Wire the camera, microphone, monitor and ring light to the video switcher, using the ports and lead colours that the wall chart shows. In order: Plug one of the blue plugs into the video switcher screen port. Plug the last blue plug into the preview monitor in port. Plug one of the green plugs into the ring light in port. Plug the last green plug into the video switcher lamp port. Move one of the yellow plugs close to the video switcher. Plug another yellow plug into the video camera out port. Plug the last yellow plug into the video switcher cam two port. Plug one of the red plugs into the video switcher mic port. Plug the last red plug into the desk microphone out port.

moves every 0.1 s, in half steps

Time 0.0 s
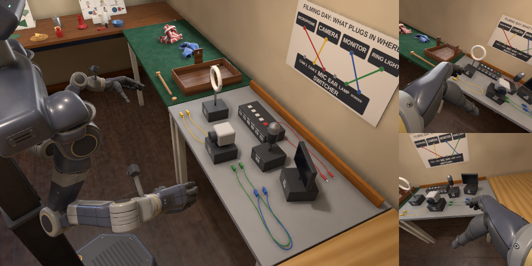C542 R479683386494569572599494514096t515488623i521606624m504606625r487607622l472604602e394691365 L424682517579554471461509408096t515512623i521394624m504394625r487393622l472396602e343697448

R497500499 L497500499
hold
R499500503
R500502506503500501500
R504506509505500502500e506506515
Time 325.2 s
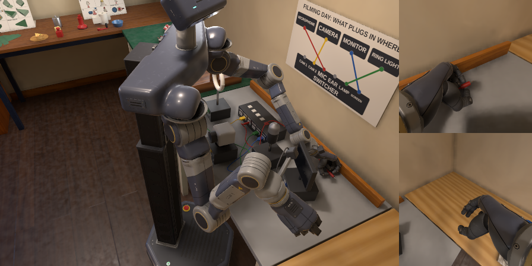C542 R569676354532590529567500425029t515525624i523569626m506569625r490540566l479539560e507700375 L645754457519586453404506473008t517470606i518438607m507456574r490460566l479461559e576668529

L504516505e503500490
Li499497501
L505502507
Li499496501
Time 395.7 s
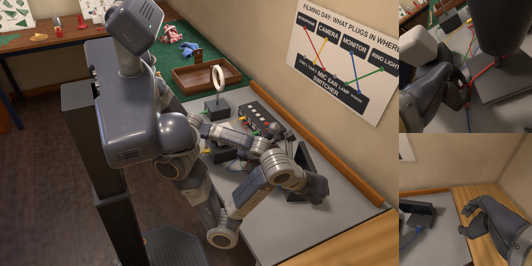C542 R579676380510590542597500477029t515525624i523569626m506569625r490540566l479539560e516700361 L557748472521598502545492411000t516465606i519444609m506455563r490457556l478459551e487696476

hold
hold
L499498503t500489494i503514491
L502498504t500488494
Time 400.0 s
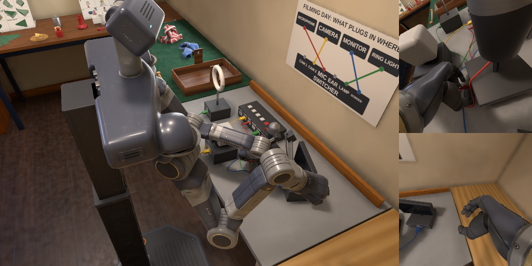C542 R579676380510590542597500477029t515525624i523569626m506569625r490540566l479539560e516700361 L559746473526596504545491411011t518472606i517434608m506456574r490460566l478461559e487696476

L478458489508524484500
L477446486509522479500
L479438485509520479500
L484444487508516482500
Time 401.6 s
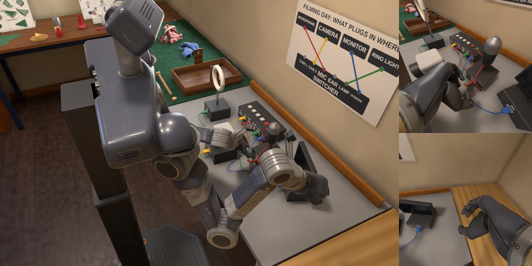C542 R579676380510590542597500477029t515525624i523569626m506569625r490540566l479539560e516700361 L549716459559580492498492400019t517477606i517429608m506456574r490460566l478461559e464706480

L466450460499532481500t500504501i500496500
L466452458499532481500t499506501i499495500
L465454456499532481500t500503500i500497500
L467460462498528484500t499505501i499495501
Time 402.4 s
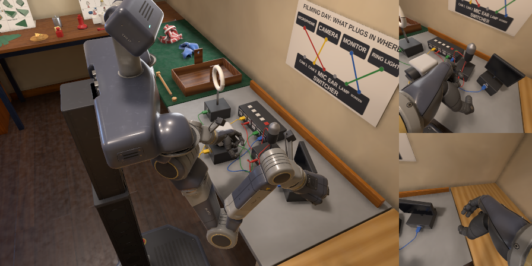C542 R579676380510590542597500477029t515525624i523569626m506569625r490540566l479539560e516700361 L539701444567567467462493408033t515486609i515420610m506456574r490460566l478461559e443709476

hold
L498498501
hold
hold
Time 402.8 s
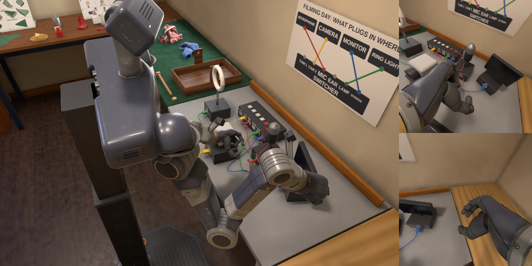C542 R579676380510590542597500477029t515525624i523569626m506569625r490540566l479539560e516700361 L539701444567566467462493408033t515487609i515420610m506456574r490460566l478461559e442709476

hold
hold
hold
hold
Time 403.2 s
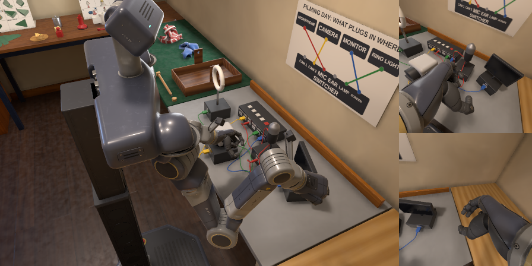C542 R579676380510590542597500477029t515525624i523569626m506569625r490540566l479539560e516700361 L539701444567566467462493408033t515487609i515420610m506456574r490460566l478461559e442709476

done
